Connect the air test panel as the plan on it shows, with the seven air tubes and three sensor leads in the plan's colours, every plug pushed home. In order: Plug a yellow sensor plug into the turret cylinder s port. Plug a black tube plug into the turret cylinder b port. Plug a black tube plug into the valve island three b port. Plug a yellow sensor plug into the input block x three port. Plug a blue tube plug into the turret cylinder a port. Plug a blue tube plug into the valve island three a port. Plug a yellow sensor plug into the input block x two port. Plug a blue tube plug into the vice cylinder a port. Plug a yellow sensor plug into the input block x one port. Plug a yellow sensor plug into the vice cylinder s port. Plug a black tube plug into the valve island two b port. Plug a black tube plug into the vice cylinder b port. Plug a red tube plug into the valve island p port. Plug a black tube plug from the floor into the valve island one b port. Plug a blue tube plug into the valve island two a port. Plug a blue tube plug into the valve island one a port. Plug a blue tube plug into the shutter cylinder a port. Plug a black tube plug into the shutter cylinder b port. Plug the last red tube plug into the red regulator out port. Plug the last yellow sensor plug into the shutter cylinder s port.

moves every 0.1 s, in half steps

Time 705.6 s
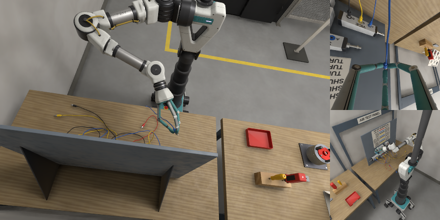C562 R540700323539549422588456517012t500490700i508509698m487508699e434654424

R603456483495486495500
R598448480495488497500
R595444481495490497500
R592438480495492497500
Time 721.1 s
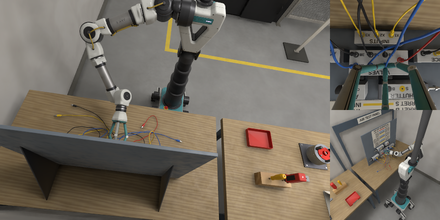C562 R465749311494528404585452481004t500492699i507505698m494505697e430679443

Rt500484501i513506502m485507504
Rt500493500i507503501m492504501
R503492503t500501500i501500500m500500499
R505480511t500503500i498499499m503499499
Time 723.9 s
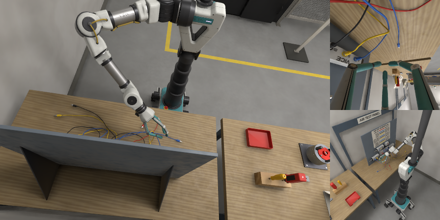C562 R532749334564566461572466561025t500481699i516510699m483510699e437648418

R598564516501460504500
R594584517501468504500
R585594515501476502500
R568592514499484502500
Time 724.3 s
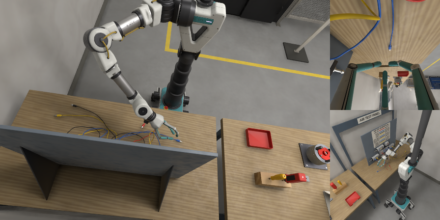C562 R546760337569568475559466573025t500481699i516510699m483510699e448654404

R551584512
R536562509
R523542506500500500500
R511522503
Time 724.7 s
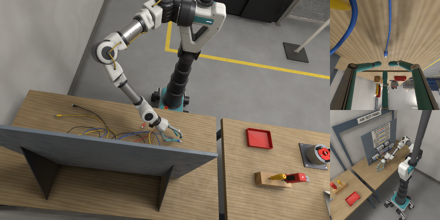C562 R555774338570568479555467577025t500481699i516510699m483510699e453666400

R507510502
R505502503
hold
hold
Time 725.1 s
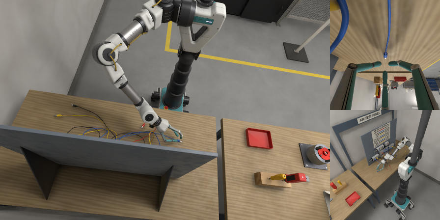C562 R556776339570568479555467576025t500481699i516510699m483510699e454667400

hold
hold
R508512500t500501500m501499500
R515526500500502500500t500507498i491495497m509494497
R518544499500504500500t500502500i499499500m502499500
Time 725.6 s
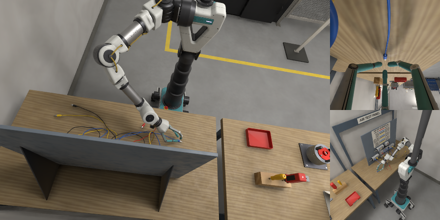C562 R557779338570568478556467576015t500485698i511507698m488506698e454669400

R516552499t500504499i495497499m505497499
R511546501t500512496i486492495m514492495
R507534502t500502500i498499500m502499500
R504518501t500494503i507504503m493504503
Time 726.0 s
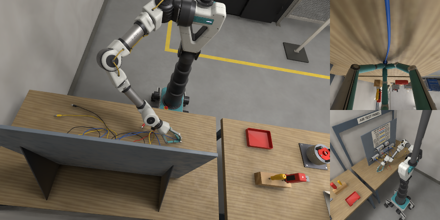C562 R559786338570568477556467576005t500490697i505506697m493504697e456677400

Rt500490504i511504504
Rt500494502i509502503
Rt500495501i503500501
hold
Rt500495501i504501501
Ri504501501
Rt500495502
Ri505501501
Rt500494502
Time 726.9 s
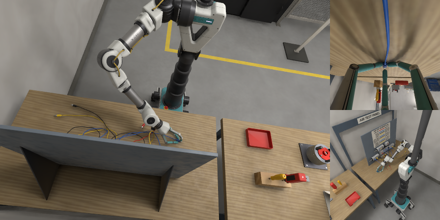C562 R559787338570568477557467576018t500485699i513508699m486508700e457678401

hold
hold
Rt500515497i483489493
hold
R503502503i486491494
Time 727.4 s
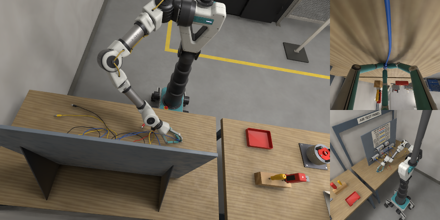C562 R559787338570568477557467575012t500490699i507510698m486508700e457678401

Rt500508498i491486495
Ri494485496
Rt500508497
Rt500509497i494486496
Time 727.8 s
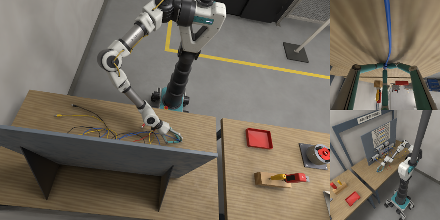C562 R559787338570568477557467575012t500490700i507509698m486508700e457678401

hold
hold
R503498503
R503492503
R502476501500502500500
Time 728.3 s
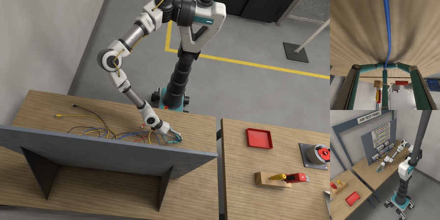C562 R559787338570568477557467575012t500489700i508509698m486508700e457678401

R501454502500506500500
R498422501502514499500
R494398502503522497500
R491380498503528497500
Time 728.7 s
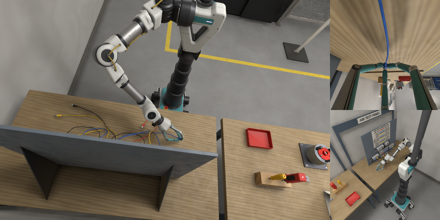C562 R558774338568567472563466569012t500489700i508508698m486508700e452672403

R485374500503534495500
R477378500503538495500e439466563
R467386501503542495500
R459398501501544498500
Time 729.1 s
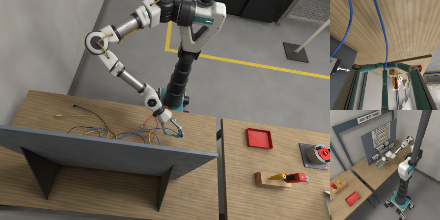C562 R553753336562566458576463553012t500489700i508508698m486508700e442665412

R454410501499544498500
R452418499499544498500
R449422498498544499500
R448424500498544499500
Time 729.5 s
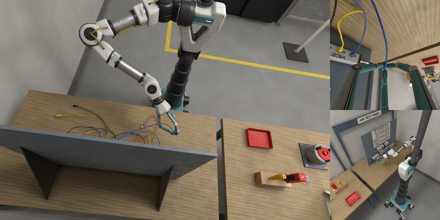C562 R544741335551566444586462534012t500489700i508508698m486508700e435665422

R448426500498544499500
R448430494498544499500
R447438490500544500500
R447448482500542500500
